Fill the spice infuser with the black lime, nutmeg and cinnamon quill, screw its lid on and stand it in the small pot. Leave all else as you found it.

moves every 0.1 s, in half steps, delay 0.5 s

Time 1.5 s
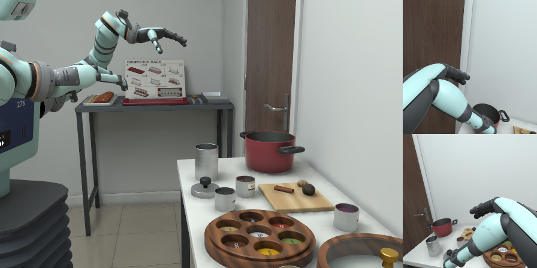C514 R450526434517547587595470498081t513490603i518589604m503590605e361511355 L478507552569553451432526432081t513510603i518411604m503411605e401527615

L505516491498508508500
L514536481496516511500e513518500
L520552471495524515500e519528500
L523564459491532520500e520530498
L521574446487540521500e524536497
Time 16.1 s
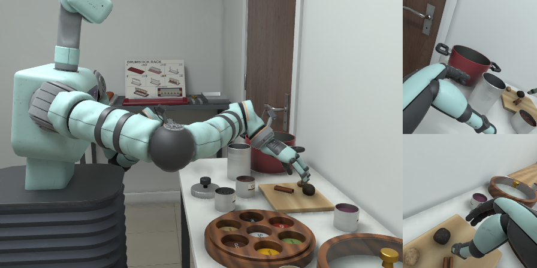C514 R560585481547585524546500411045t513511604i518568605m503569605e484553432 L503579537561536429425498434081t513510603i518411604m503410605e424612599

L520508496501480498500
L523510499500492500500
L515506500
hold
hold
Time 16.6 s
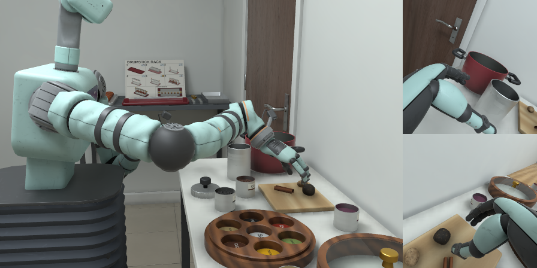C514 R560585481547585524546500411045t513511604i518568605m503569605e484552432 L507581536582535454451500413081t513510603i518411604m503410605e423614581

hold
hold
hold
L499498504
hold
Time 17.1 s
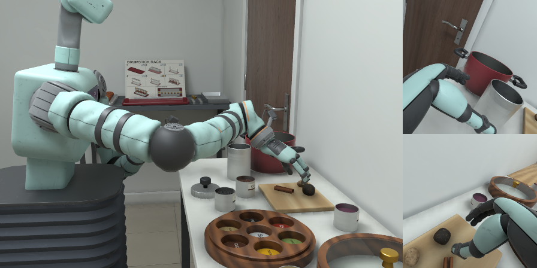C514 R560585481547585524546500411045t513511604i518568605m503569605e484553432 L511583536585534459457500410081t513510603i518411604m503410605e425613577

hold
L502500501
L521514492
L543528482
L556532476e540486498
L559526472e554480500
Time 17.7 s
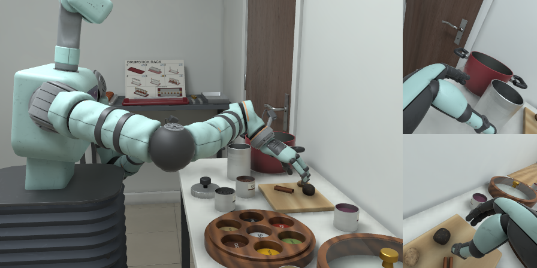C514 R560585481547585524546500411045t513511604i518568605m503569605e484553432 L511584536585534459456500410081t513510603i518411604m503410605e425613577

L550518476e549478499
L537512482e539482502
L518504491e524488503
hold
hold
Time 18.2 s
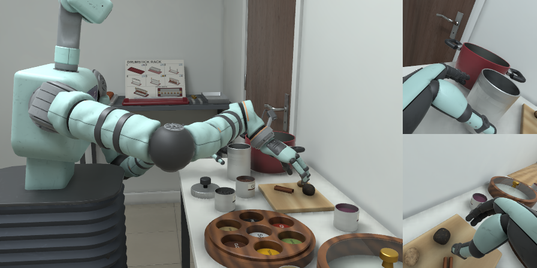C514 R560586481547585524546500411045t513511604i518568605m503569605e484553432 L522590531585534459457500410081t513510603i518411604m503410605e430611577

hold
R513512511 L499498502
R530526518
R533532521
R528532519
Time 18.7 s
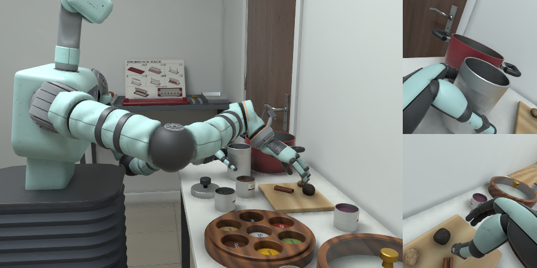C514 R560585481547585524546500411045t513511604i518568605m503569605e484552432 L529593528585534459456500410081t513510603i518411604m503410605e438608577

R519526512
R512520508
R505510506
hold
R497498501
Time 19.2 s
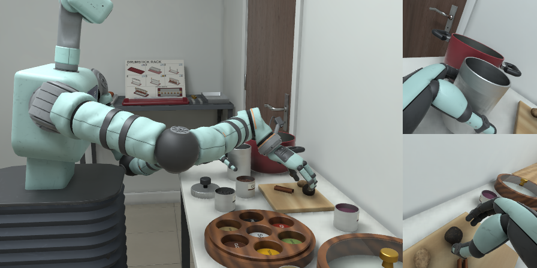C514 R566592485546585524546500411045t513511604i518568605m503569605e486555437 L529593528585534459456500410081t513510603i518411604m503410605e438608577

hold
hold
hold
R497496503
hold
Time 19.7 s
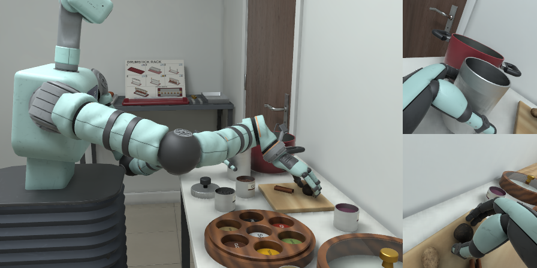C514 R569596486547585524546500411045t513511604i518568605m503569605e487558441 L529593528585534459456500410081t513510603i518411604m503410605e438608577

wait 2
Rt500505500i500495500m500495500 Lt500495501i500505501m500505500
hold
Rt500505500i500495500m500495500 Li500505501m500505500
Rt500504500i500496500m500495500 Lt500494500i500505500m500505500
Rt500504500i500496500m500495500 Li500505500m500505500
Rt500504500i500496500m500495500 Lt500495500i500504500m500505500
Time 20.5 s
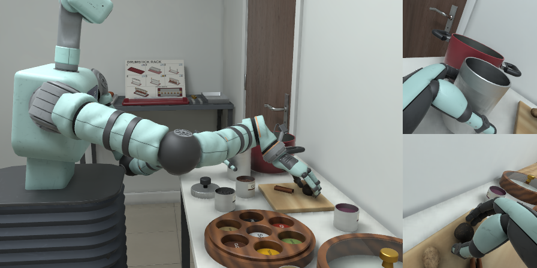C514 R569596486547585524546500411045t513511604i518568605m503568605e487558442 L529593528585534459456500410081t513510603i518411604m503411605e438608577

Rt500504500i500496500m500495500 Lt500495500i500504500m500505500
Rt500504500i500496500m500498500 Lt500494500i500504500m500505500
Rt500499500i500496500m500501500 Lt500498500i501500500m500501500
Rt500503499i500499500m500498499 Lt500484501i500508501m500504500
Rt500509498i500497499m500496499 Lt501470498i499518500m500509500
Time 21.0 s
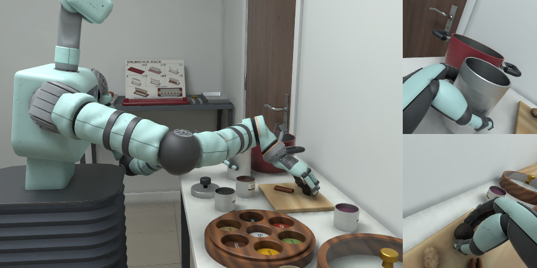C514 R569596486547585524546500411030t513518605i518560605m504560605e487558442 L529593528585534459456500410069t513501604i518421605m504419605e438608577

Rt501511498i500496499 Lt502461493i499525498m500514498
R497482503500498500500t500509498 L497480501
R496458507500496500500i500495499m500496499 L497452501503502499500t502462493i499525498m500515499e518490497
R491438520499490502500 L497430501509510499500e534482511
R487426540499482504500i499494499 L499416504515522498500e549474530
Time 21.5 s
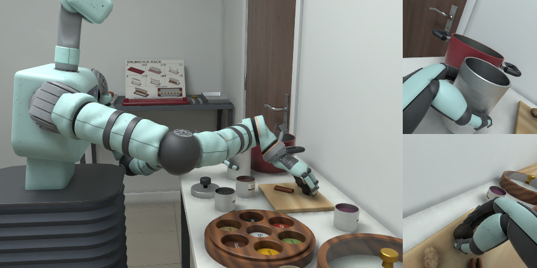C514 R569596486547585524546500411027t513518605i518558605m503558605e487558442 L529593528585534459456500410063t513498605i518423606m504421605e438608577

R483424555499478504500 L504412508521528500500e555466538
R479426567499476504500t501509498 L510412514523530501500e556460535
R478430571499474502500i500494498 L521418521522530503500e556454541
R478432571499474502500 L535428530524530503500e564442558
R476432570501476503500 L548446540523530505500e559436573
